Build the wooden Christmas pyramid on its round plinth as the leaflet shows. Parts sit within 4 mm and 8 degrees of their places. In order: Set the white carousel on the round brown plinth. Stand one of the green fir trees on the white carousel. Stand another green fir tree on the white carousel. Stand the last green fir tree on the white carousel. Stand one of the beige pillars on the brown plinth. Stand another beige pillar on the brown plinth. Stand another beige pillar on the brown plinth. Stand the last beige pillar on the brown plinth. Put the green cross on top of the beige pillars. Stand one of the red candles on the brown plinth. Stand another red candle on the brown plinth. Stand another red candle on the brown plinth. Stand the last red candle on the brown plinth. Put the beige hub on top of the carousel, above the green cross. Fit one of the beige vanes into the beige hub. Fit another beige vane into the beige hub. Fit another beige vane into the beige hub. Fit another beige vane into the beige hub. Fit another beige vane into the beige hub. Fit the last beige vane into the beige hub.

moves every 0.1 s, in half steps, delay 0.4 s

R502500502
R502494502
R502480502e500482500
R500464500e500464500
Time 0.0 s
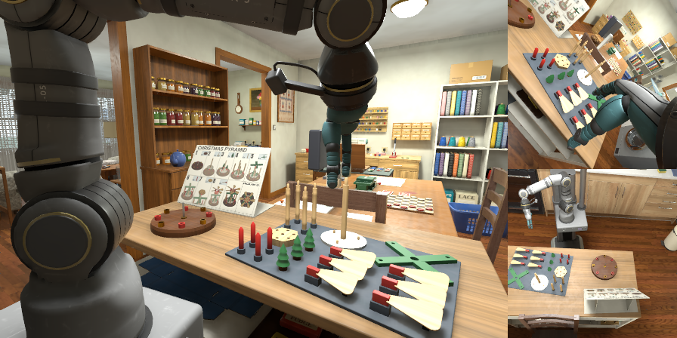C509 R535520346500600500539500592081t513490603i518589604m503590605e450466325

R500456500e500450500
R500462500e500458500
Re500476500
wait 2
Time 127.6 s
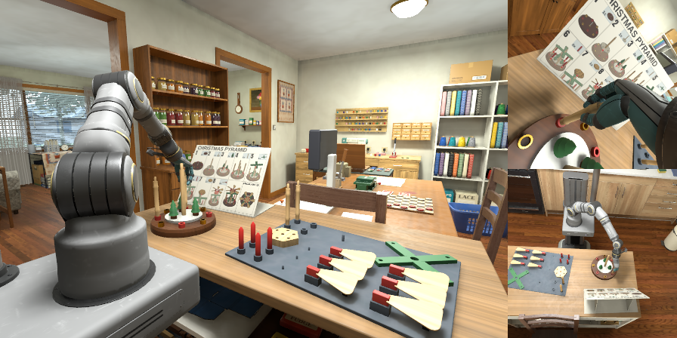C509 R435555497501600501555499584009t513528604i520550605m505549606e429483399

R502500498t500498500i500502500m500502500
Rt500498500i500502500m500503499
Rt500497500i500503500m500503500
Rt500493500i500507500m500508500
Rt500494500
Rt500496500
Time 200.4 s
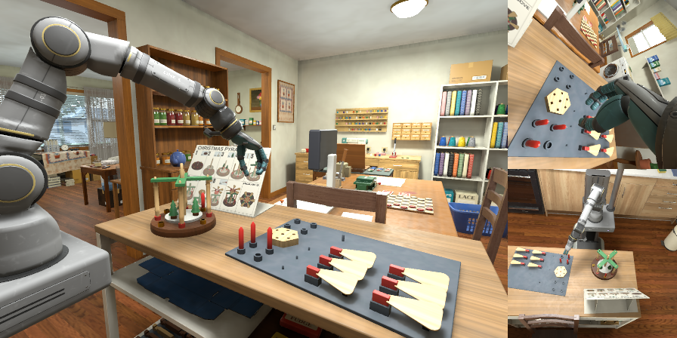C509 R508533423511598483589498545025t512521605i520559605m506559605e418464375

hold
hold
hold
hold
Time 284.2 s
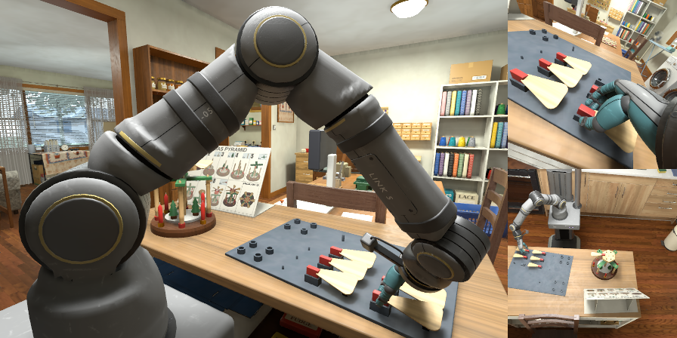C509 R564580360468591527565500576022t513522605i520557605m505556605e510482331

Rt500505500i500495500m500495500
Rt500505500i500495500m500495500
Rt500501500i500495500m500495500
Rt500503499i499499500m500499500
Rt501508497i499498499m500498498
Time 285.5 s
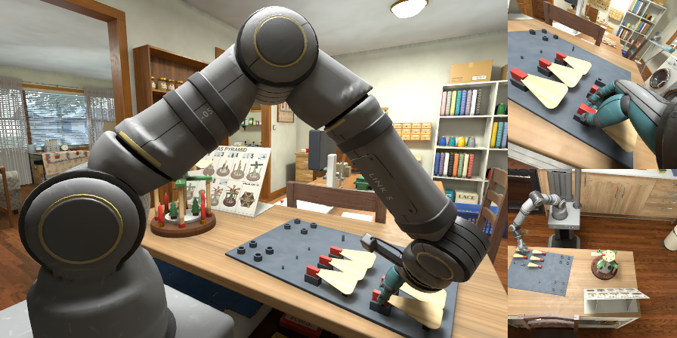C509 R564580360468591527565500576008t513529605i520550605m506550605e510482331

R494430509500510500500
R491422513500522500500
R488420518500534500500
R486426522500542500500
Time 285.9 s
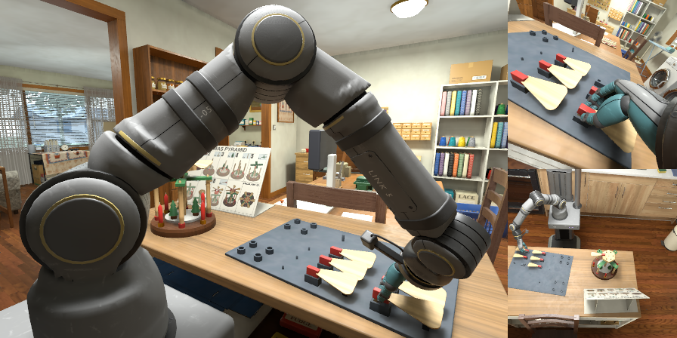C509 R564577360468591527565500576008t513529605i520550605m506550605e508480332

R483432523500546500500
R484438521500548500500
R486440522500548500500
R486440522500548500500
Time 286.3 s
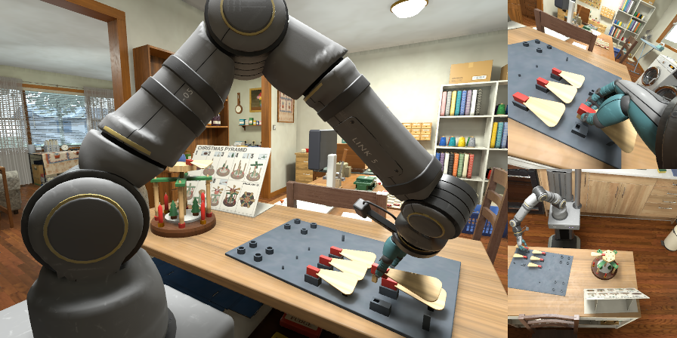C509 R562562363474591532577500564008t513529605i520550605m506550605e497471331

R485440524500546502500
R483440523500546502500
R483442525500546502500
R486448522500542500500
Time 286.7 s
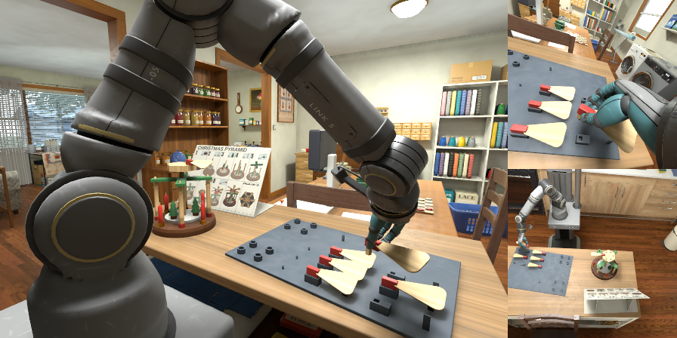C509 R560552367484591538592500540008t513529605i520550605m506550605e483463328

R488454520500538498500
R490458518502534498500
R490460520502532500500
R490458518502534500500i500497499m499495498
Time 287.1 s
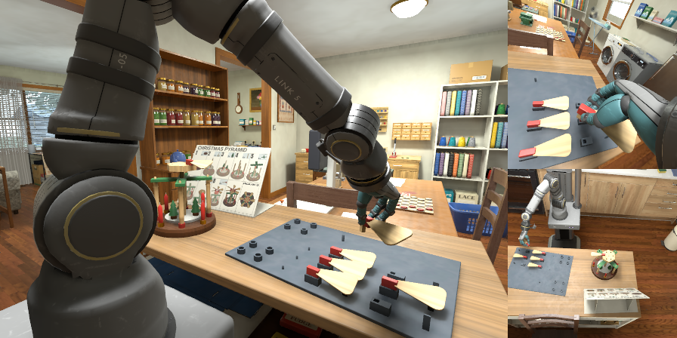C509 R557543371492591541598501517008t513529605i520550605m506550605e472460322

R490456518500538500500
R490450520498542500500
R489444522498546500500
R487440524500548498500
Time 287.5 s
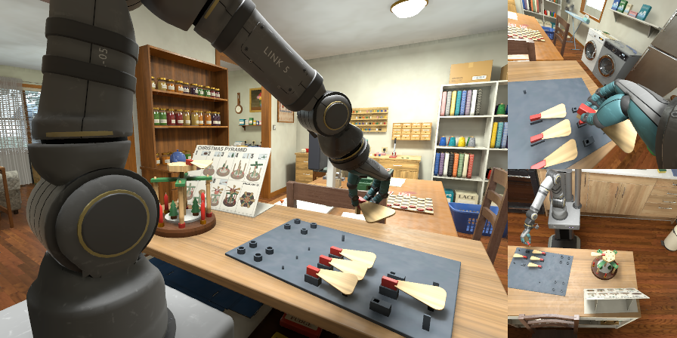C509 R555536374501591542600501496008t513529605i520550605m506550605e467459319

R485440526500550498500
R484440527502550498500
R484442527500548500500
R484442527500548500500
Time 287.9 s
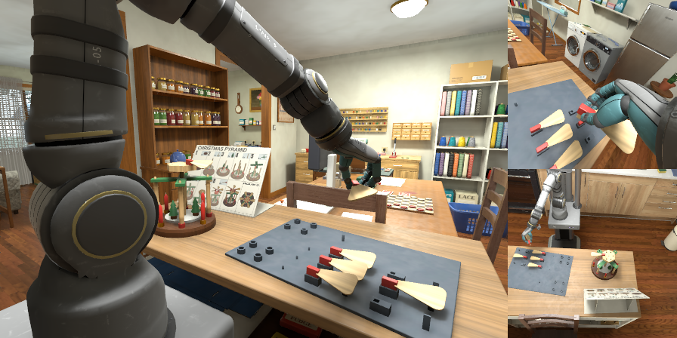C509 R553527378512591540596500471008t513529605i520550605m505549605e464459318

R484442529500546500500
R481438535500544500500
R481440535500538500500
R481458533500526500500
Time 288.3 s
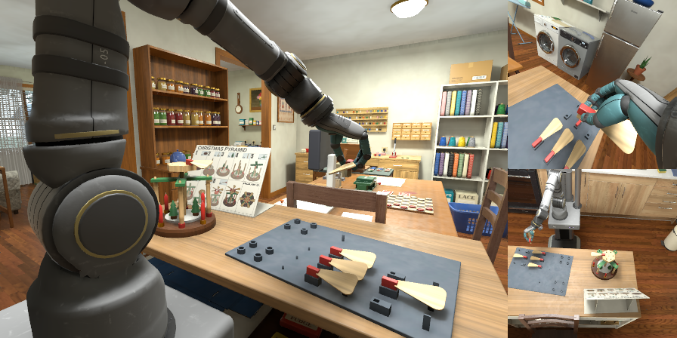C509 R551516382524591535583500445008t513529605i520550605m505549605e465459321

R485478524
hold
hold
hold
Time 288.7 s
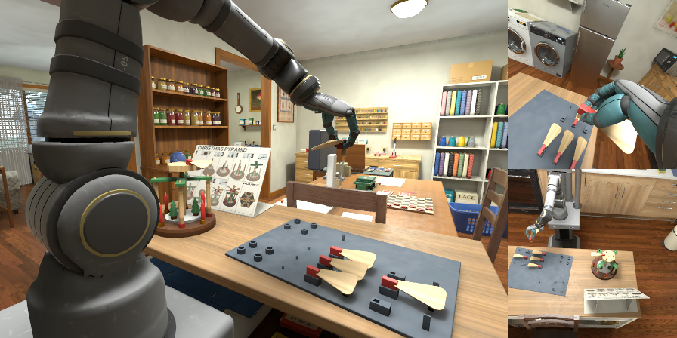C509 R548507387531591529570500428008t513529605i520550605m505549605e469460327

hold
R502500500
hold
R504500501
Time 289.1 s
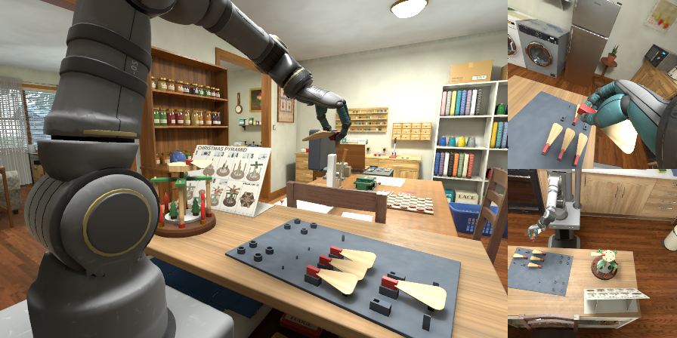C509 R547506389532590528567500426008t513529605i520550605m505549605e469460328

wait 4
B500502500
B500507499
B500513497
R498500502500502500500 B499520496
B499526495
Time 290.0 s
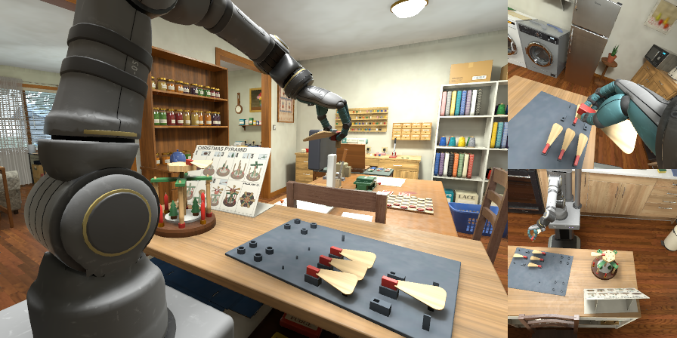C509 R547506389532591528567500426008t513529605i520550605m505549605e469461329

B499533494
B500539492
B499544491
R500500502 B499549491
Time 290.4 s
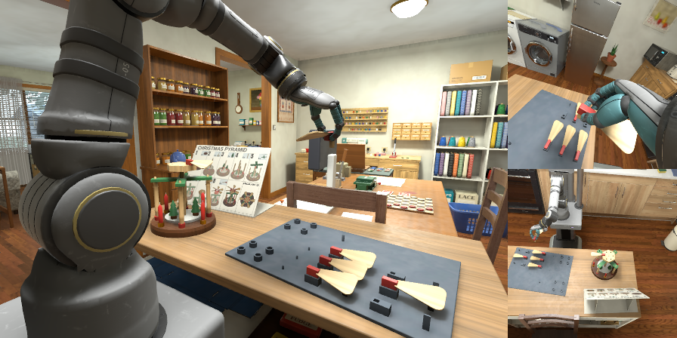C509 R541506392532590528566500425008t513529605i520550605m505549605e464461332

B499554490
B499560489
B499564487
B499568487
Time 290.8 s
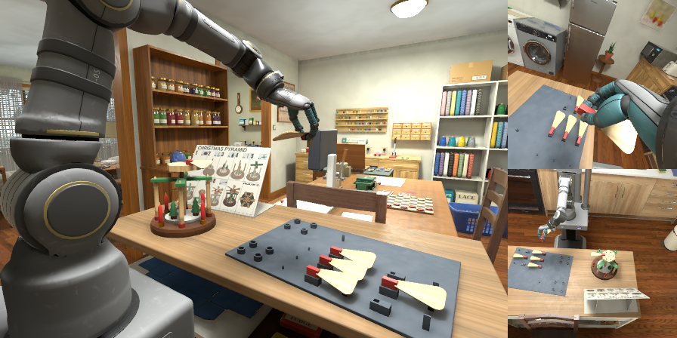C509 R529506399533591527564500423008t513529605i520550605m505549605e450461341

B499570486
B499573486
B499576485
B499578485
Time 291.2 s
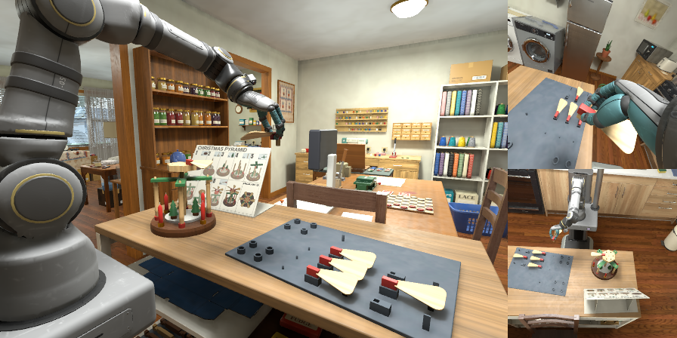C509 R511506409534590526561500421008t513529605i520550605m505549605e429461354

B499579485
Rt500509497 B499579485
B499580484
B499580484
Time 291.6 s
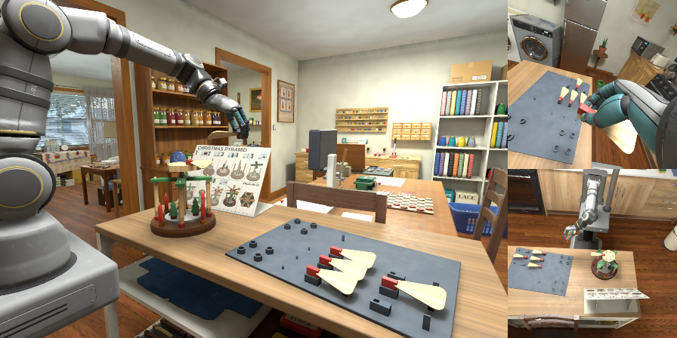C509 R489506423535590525558500419008t513529605i520550605m505549605e406461371

B499579485
B499577485
B499574485
B499572486
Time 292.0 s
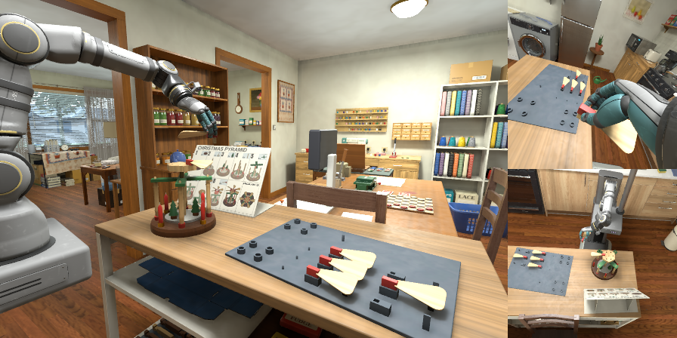C509 R464506440536590523554500416008t513529605i520550605m505550605e381461390

B499569487
B499566488
B499561488
B499557489
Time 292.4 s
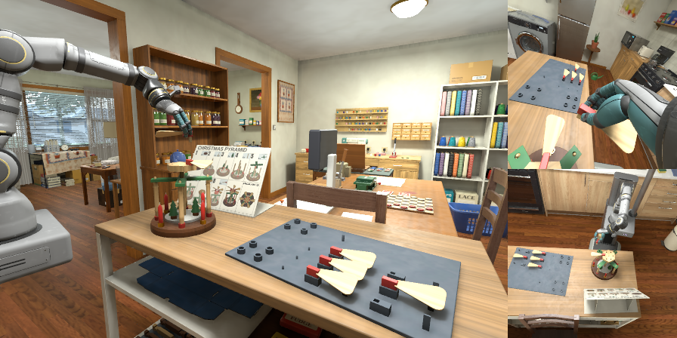C509 R446506453537590521551500414008t513529605i520550605m505550605e359461408

B499552490
B500547491
B500541492
B499535493
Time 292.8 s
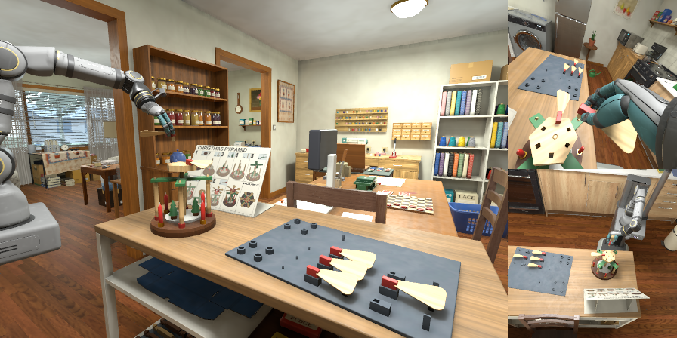C509 R428506468538590520548500412008t513529605i520550605m505550605e341461425

B499529494
B499523495
B500517497
B500510498
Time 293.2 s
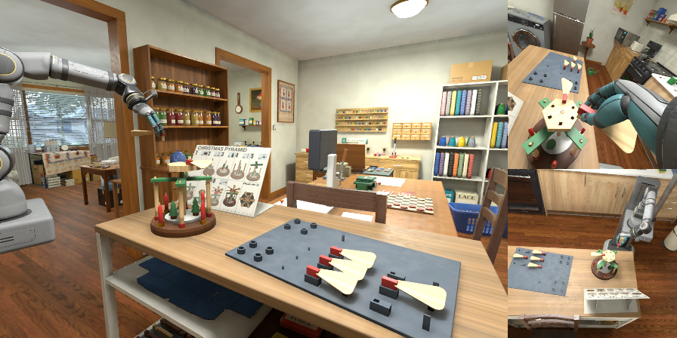C509 R418506477538591519546500411008t513529605i520550605m505550605e329461436

hold
hold
hold
hold
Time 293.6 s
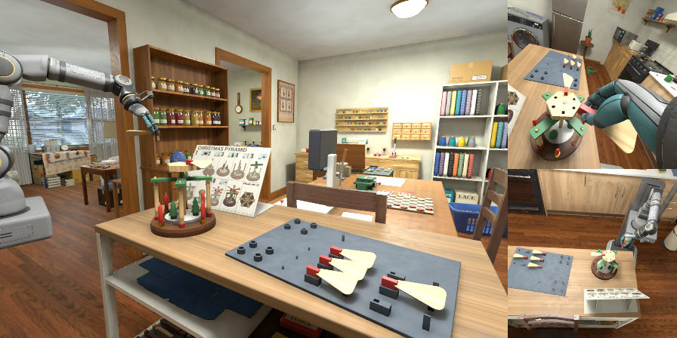C509 R414506480538590519545500411008t513529605i520550605m505550605e324461441

R509510494
R521522486
R540540473498500500500
R552554465
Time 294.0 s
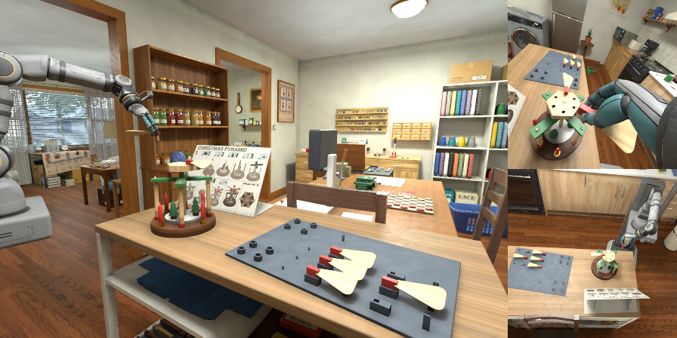C509 R414506480538590519545500411008t513529605i520550605m505550605e324461441

R559562461496500501500
R559562459496500501500
R549550467
R535538476
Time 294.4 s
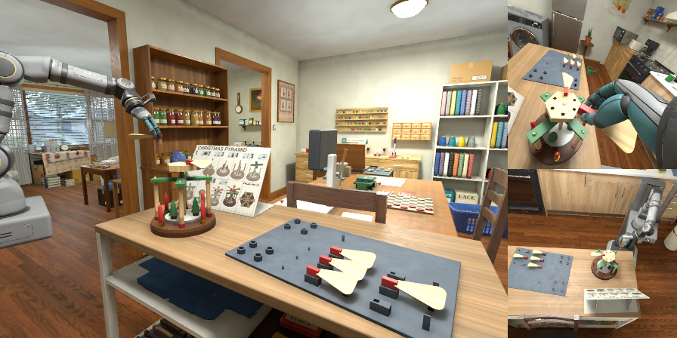C509 R421513475538591518545499411008t513529605i520550605m505550605e326461442

R519524487
R509516494
R502510498
hold
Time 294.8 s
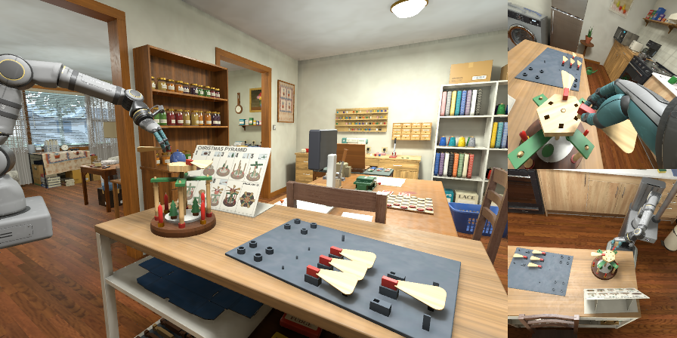C509 R428521470538591517545498411008t513529605i520550605m505550605e332463444

R500504500
hold
hold
hold
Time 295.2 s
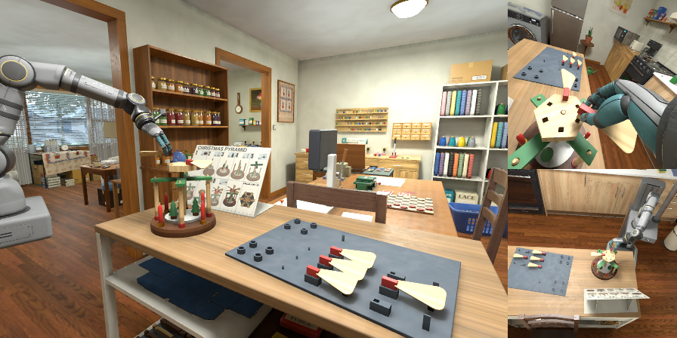C509 R429523470538591517545498411008t513529605i520550605m505550605e332463444

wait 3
R502502500
R502504502500500502500
R500508502499500504500
R500512502
R500514500
R502514500
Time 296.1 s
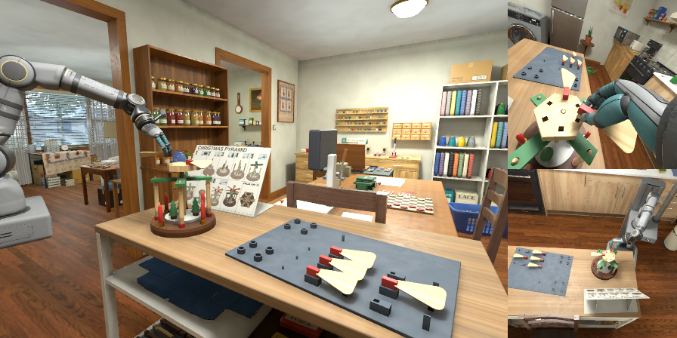C509 R429524470538591517545498411008t513529605i520550605m505550605e333463444

R500514500
R500514500
R500514500
R502512500
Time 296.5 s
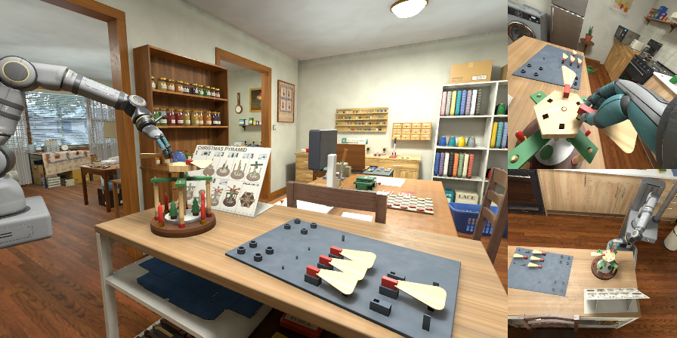C509 R429525470536592516545498411008t513529605i520550605m505550605e333464445

R502512500
R500514500
R500512500
hold
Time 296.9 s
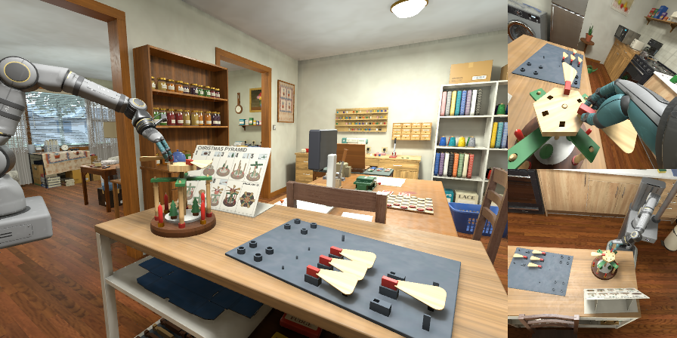C509 R429528470536592516545498411008t513529605i520550605m505550605e334464445

hold
hold
Rt500507498m500496498
Rt500502500i500499500m500499500
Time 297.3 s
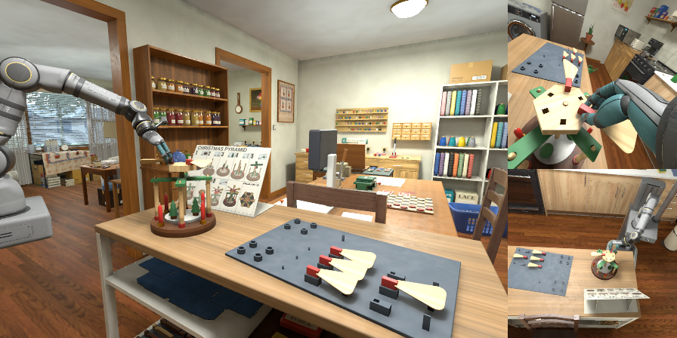C509 R429530470536592516545498411008t513529605i520550605m505550605e334464446

Rt500499500i500501500m500501500
Rt500499500i500502500m500501500
Rt500498500i500502500m500502500
Rt500498500i500503500m500503500
Rt500497500m500503500
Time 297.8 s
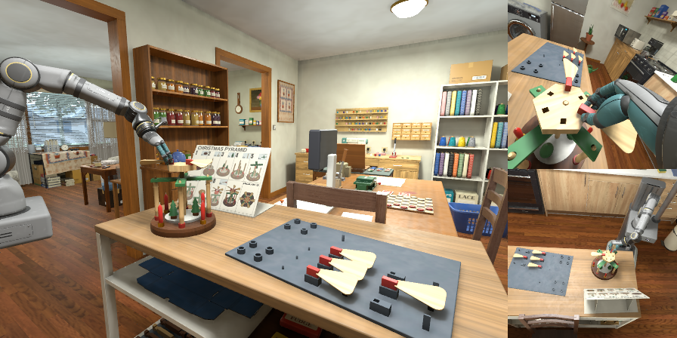C509 R429530470536592516545498411010t513528605i521551605m505550606e334464446

hold
hold
hold
hold
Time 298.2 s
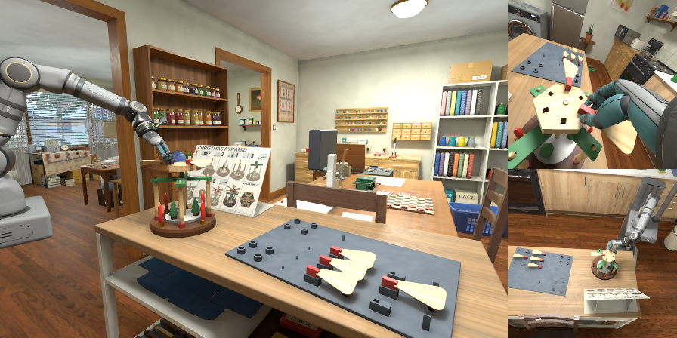C509 R429530470536592516545498411014t512526605i521553605m505553606e334464446

hold
R500484500
R500468500
R500456502500494500500
R497456504498484502500t500499500i499501500m500502500
R495464505497472504500t500498500i499502500m500503500
R493474507497460504500
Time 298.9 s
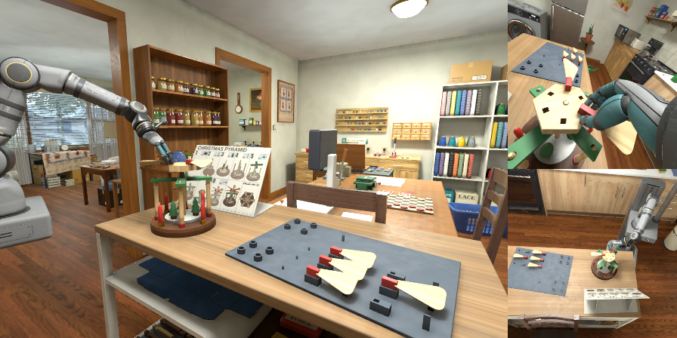C509 R429529470536592516545498411017t512524605i521554605m505554606e334464445

R492482509497454505500
R492486511497452504500
R489488512497452505500
R489490512495452503500
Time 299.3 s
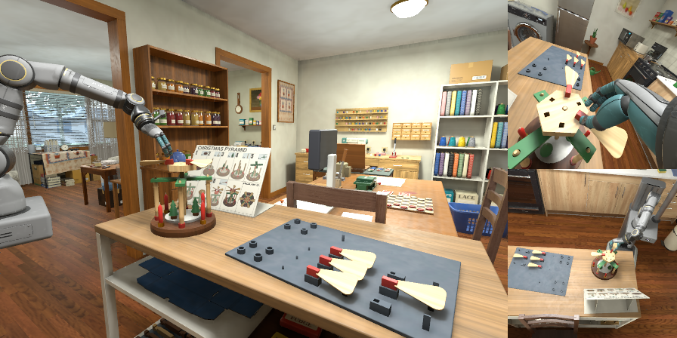C509 R428522471533592519554498416020t512523605i520555605m505556606e330462442

R489492512495452503500
R491492513495452503500
R489492512495452503500
R489492512495452503500
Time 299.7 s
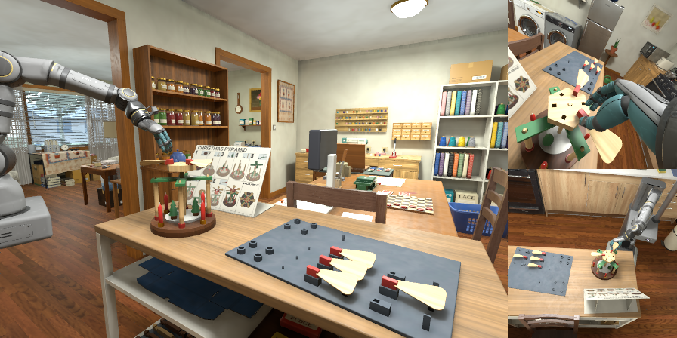C509 R426520473525594525575498434021t512523605i520556605m505557606e325460439

R489492514493452503500
R489494514493452503500
R489494514493452503500
R489494514496452501500
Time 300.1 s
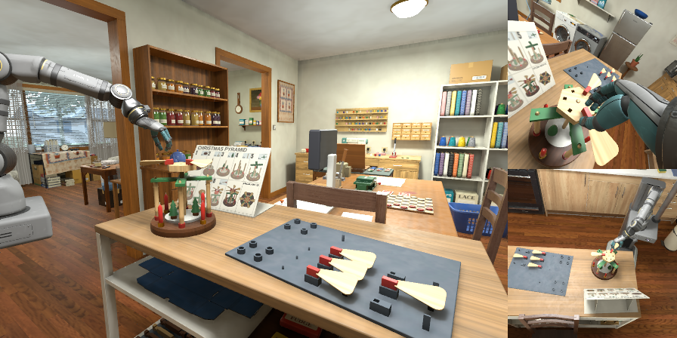C509 R423518475514595528592498461021t512523605i520556605m505557606e322460436

R489494514494452501500
R489496514494452501500
R489496516494452501500
R489496516494452499500
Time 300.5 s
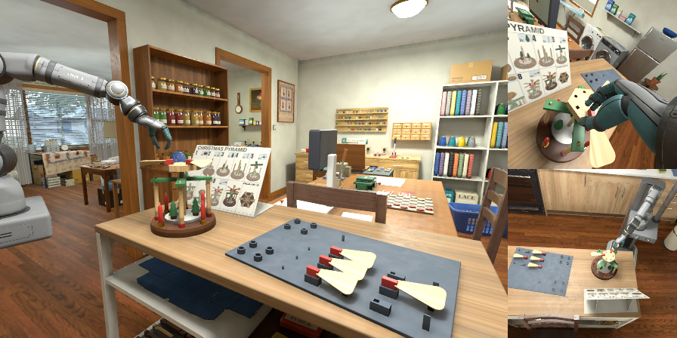C509 R421518477506596528599498485021t512523605i520556605m505557606e321460435

R489496516494450499500
R489496514494452499500
R487498514494454499500
R487496516496458497500
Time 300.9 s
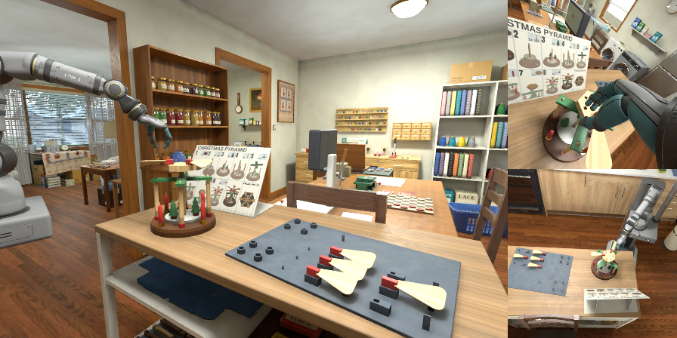C509 R419517480497597525599499516021t512523605i520556605m505557606e322460435

R485496515496466497500
R487496516498476500500
R492498511
hold
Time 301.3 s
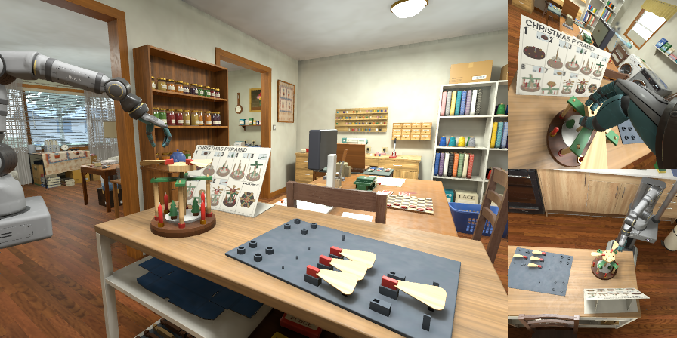C509 R417516482493598521592499539021t512523605i520556605m505557606e324460435

R500500502
hold
hold
B500499500
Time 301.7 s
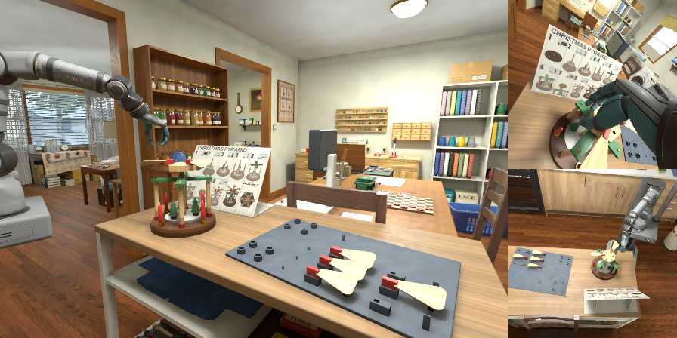C509 R414516485491598518586499551021t512523605i520556605m505557606e324460436

B500496501
B500491501
B501486502
B501481503
B502476504
B502471504
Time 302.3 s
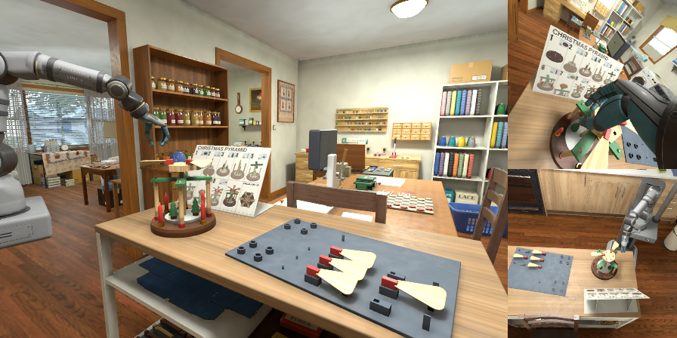C509 R414516484491598518586499551021t512523605i520556605m505557606e325460435

B502467505
B502462506
B502458507
B503453507
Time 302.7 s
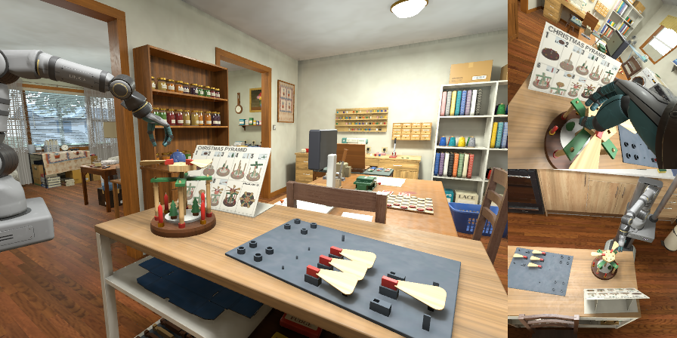C509 R420516480491598518585499552021t512523605i520556605m505557606e332460429

B503450508
B503446509
B503442509
B504438509
